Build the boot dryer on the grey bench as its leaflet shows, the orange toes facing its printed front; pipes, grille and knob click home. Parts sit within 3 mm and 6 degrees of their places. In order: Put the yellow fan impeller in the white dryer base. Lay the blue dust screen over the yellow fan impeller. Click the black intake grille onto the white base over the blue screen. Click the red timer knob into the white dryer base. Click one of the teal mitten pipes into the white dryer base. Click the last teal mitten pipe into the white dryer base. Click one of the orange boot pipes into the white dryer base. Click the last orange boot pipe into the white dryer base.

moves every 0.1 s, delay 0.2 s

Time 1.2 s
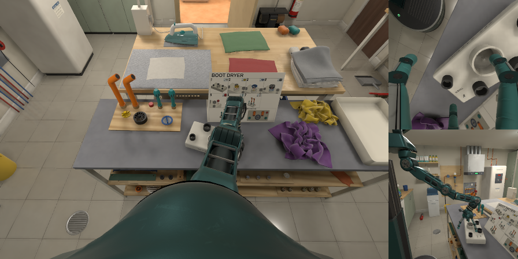C557 R541694353500600500501500600148t500416653i573542653m427542653e522613312

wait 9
R499500501500498500500
R494498506501491500500t500506500i495497500m505497500
R487495513501482501500t500512500i490494500m510494500
R479491518501473501500t500511500i490494500m510494500
R474488521501466501500t500509500i491495500m509495500
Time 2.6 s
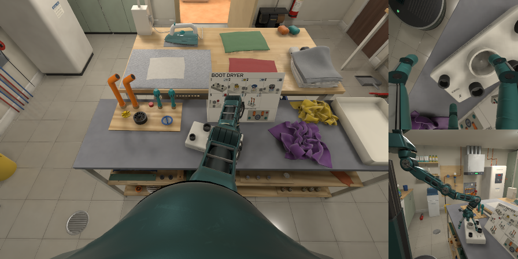C557 R538693356499600501487499599139t500422653i567539653m433539653e519612313

R470486520500464501500t500506500i491495500m509495500
R467483520500464501500t500505500i491495500m509495500
R464479519499464501500t500505500i491495500m509495500
R462476518499464501500t500507500i491495500m509495500
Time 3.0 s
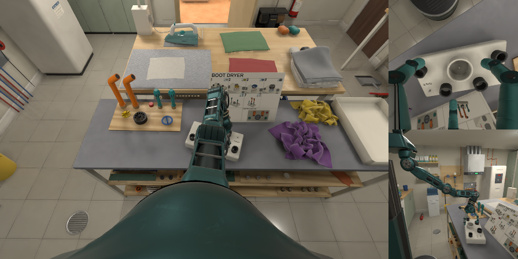C557 R526687365497600500439498579114t500433653i556532653m444532653e509613314

R460473517499464501500t500508500i491495500m509495500
R457471515499465501500t500508500i490494500m510494500
R456469513500466501500t500508500i490494500m510494500
R457468510500467501500t500508500i490494500m510494500
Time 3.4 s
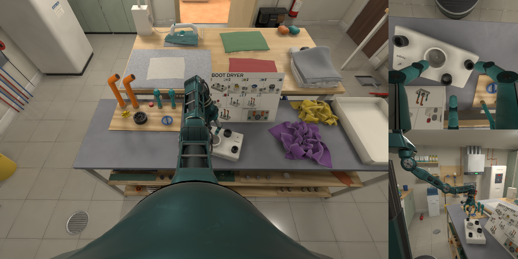C557 R508675372496600497407498536092t500441653i545526653m455526653e497614314

R457468508500467502500t500508500i489494500m511494500
R458467507500467502500t500509500i489494500m511494500
R458466505500467502500t500512500i489494500m511494500
R458465503501466502500t500512500i490494500m510494500
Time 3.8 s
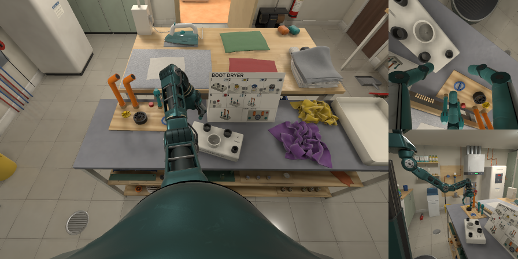C557 R490660376497600495401496486065t500452653i532519653m468519653e486615313

R458465502501465502500t500513499i495497499m505497499
R458465501501465502500t500513499i496498499m504498499
R458465500502464501500t500503499i495497498m505497498
R459466500502464501500t500508497i486492494m514492494
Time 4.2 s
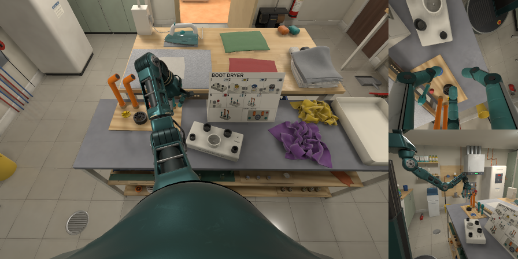C557 R471645377497600494422494438041t500468652i524514652m476514652e478613312

R460467499502464500500t500503500i500500501m500500501
R462467499503465500500i504502502
R470474498503472500500t500501502m493504503
R478481499503480500500
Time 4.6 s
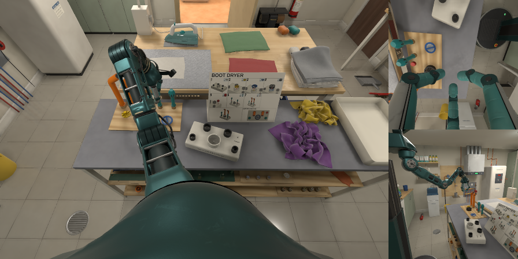C557 R453630377500600497466497406031t500473652i519511652m481511652e470609312

R489490499502489500500
R497496500
hold
hold
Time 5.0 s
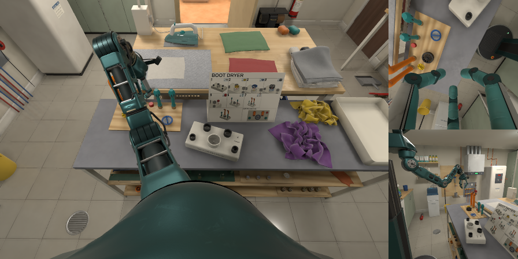C557 R447625377501600500484501401035t500474653i522513652m478513652e467607312

B500500502
B500500508
B500500518
B500500527
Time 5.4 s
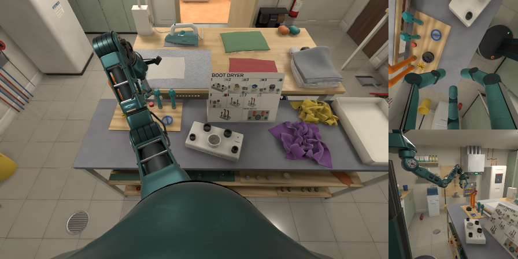C557 R447625377500600500484500401035t500474653i522513652m478513652e467607312

R498500499 B500500536
R498500499500499500500 B500500544
B500500551
B500500558
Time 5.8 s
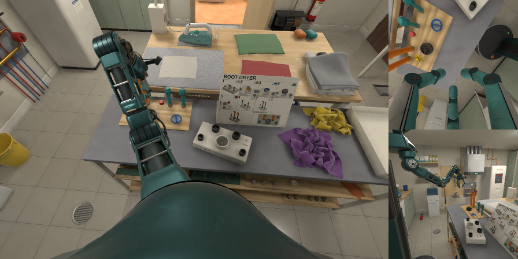C557 R447625377500600500485500401035t500474653i522513652m478513652e467607312

B500500564
R499500499 B500500569
B500500573
B500500577
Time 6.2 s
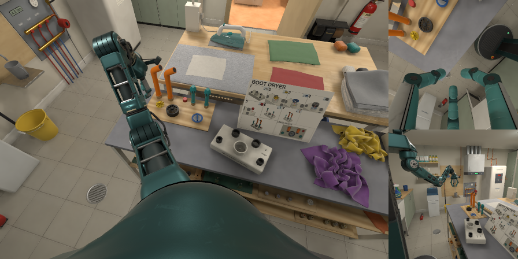C557 R447625377500600500485500401035t500474653i522513652m478513652e470607313

B500500579
B500500581
R500500500 B500500581
B500500581
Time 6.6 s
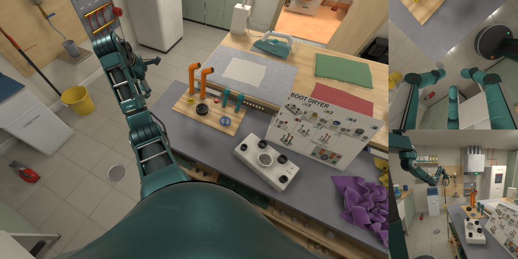C557 R447625376500600500485500401035t500474653i522513652m477513652e467607312

B500500579
B500500576
B500500571
B500500567
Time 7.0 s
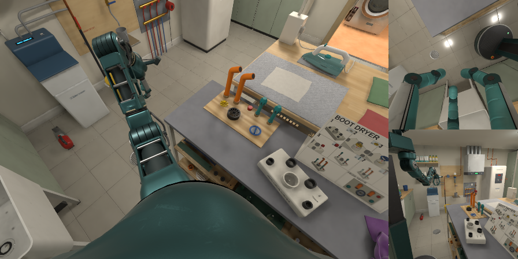C557 R447625377500600500485500401035t500474653i522513652m477513652e467607312

B500500562
B500500555
R501500500 B500500547
B500500539
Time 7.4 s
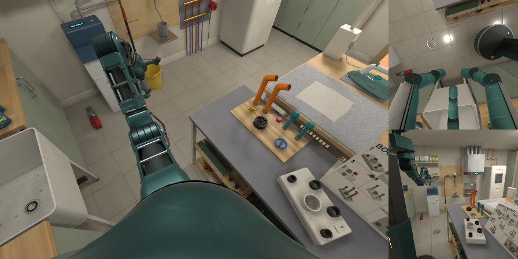C557 R447625377500600500485500401035t500474653i522513652m477513652e467607312

R502500500 B500500531
B500500523
B500500514
R502500501 B501500506
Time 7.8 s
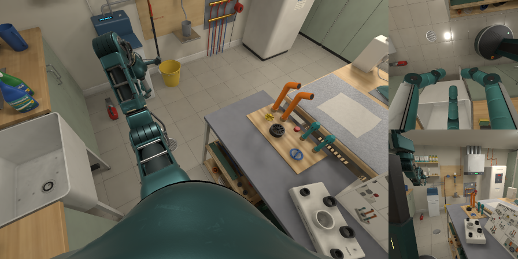C557 R447625377500600500485500401035t500474653i522513652m477513652e468607312

B507500500
B518500499
B530500499
B541500499
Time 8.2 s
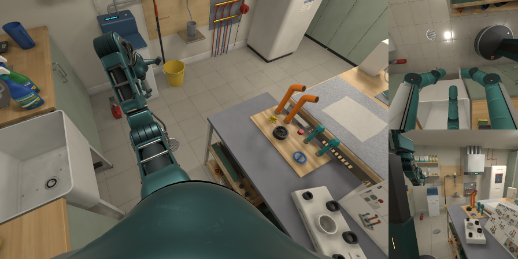C557 R447624377500600501485501401035t500474653i522513652m477513652e468608314

B550500499
R499502504499501500500 B557500499
B561500499
B564500499
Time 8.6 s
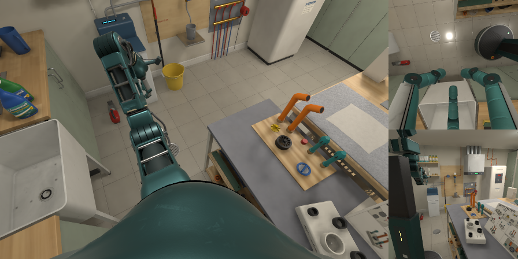C557 R447625377500600500484500401035t500474653i522513652m477513652e468607312

B564500499
B562500499
B558500499
B551500499
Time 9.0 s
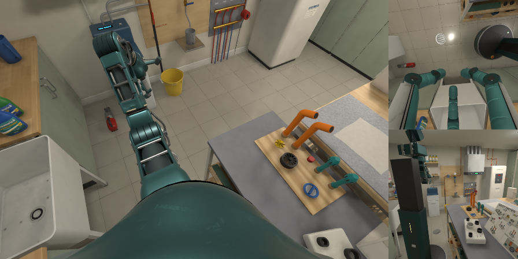C557 R447625377500600500484500401035t500474653i522513652m477513652e467607312

B543500499
B532500500
B521500500
hold
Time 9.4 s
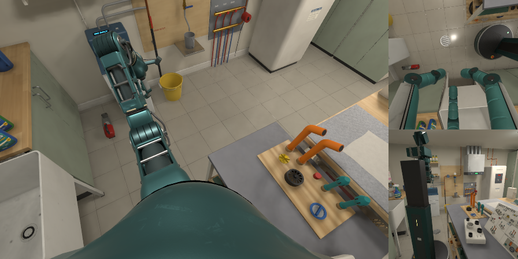C557 R447625376500600499484500401035t500474653i522513652m477513652e467607310

B501500496
B499500488
R501499498 B500500478
R502501502 B500500469
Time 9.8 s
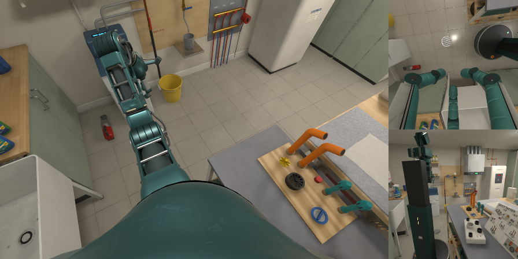C557 R447625377500600500484500401035t500474653i522513652m477513652e468607313

B500500461
R502501502 B500500453
B500500446
B500500439
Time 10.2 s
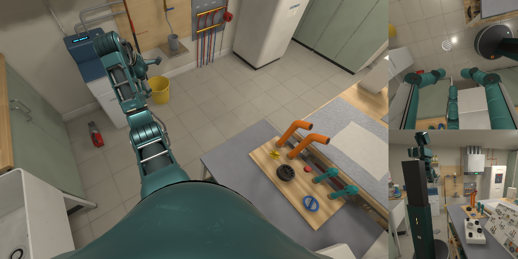C557 R448625377500600500484500401035t500474653i522513652m477513652e468607311

R501499499 B500500434
B500500429
B500500425
B500500421
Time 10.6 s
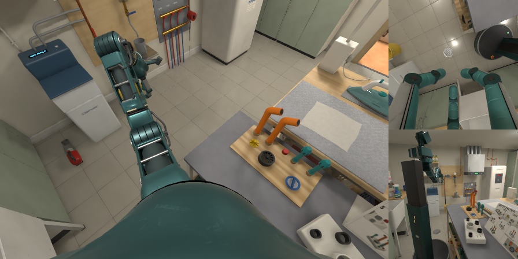C557 R448625377500600500484500401035t500474653i522513652m477513652e468607312

B500500419
R501499499 B500500419
B500500420
B500500421
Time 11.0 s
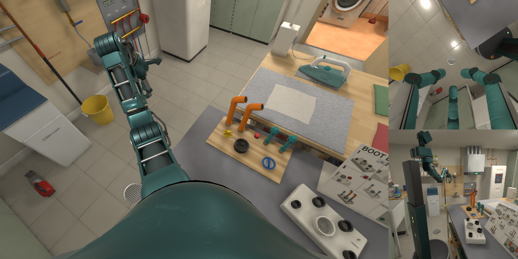C557 R448625377500600500484500401035t500474653i522513652m477513652e468607312

B500500423
B500500426
B500500431
B500500436
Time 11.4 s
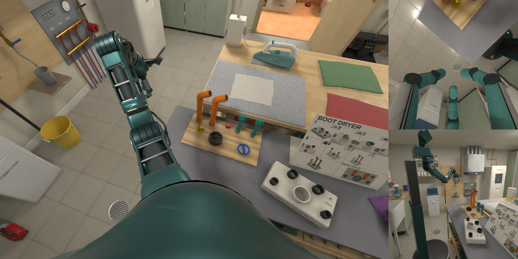C557 R448625377500600500484500401035t500474653i522513652m477513652e468607312

B500500443
B500500450
R499500499 B500500458
B500500466
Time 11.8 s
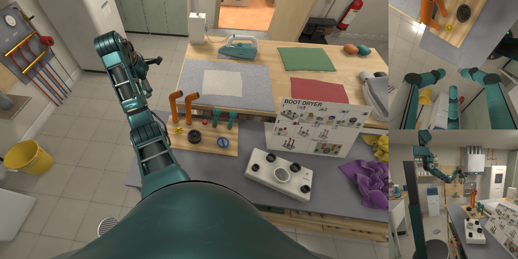C557 R448625377500600500484500401035t500474653i522513652m477513652e466607311

R498500500 B500500474
B500500483
R498500499 B500500492
hold
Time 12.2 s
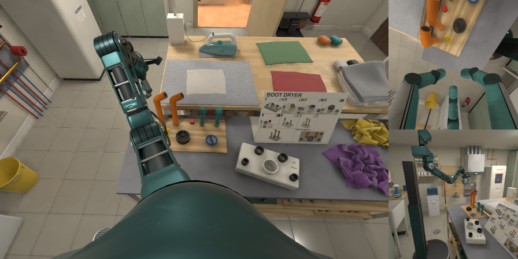C557 R448625377500600500484500401035t500474653i522513652m477513652e467607312

hold
hold
hold
hold
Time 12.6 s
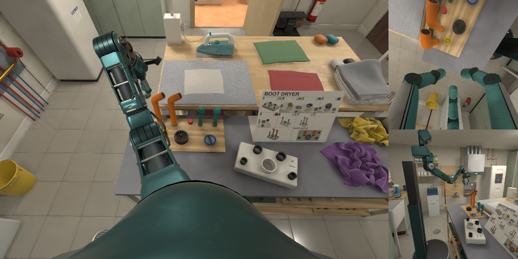C557 R447625377500600500484500401035t500474653i522513652m477513652e468607312

R500501500
R500505500e500505500
R500511500e500511500
R500517500e500517500
R500522500e500521499
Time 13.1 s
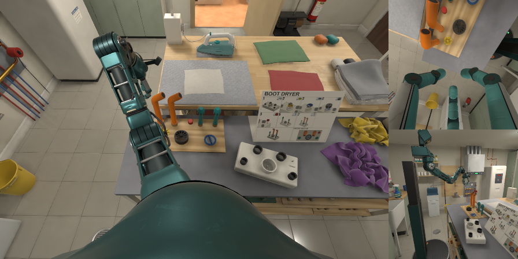C557 R447625377500600500484500401035t500474653i522513652m477513652e467608312

R500525500e501523499
R500524500e501522499
R500520500e500520500
R500520500e500520500
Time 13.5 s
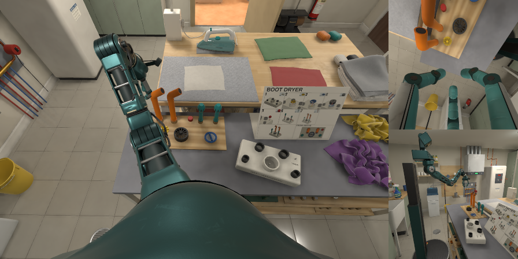C557 R447627377500600500484500401035t500474653i522513652m477513652e468609311

R500519500e500520500
R500519500e500520500
R500519500e500520500
R501520500e500520500
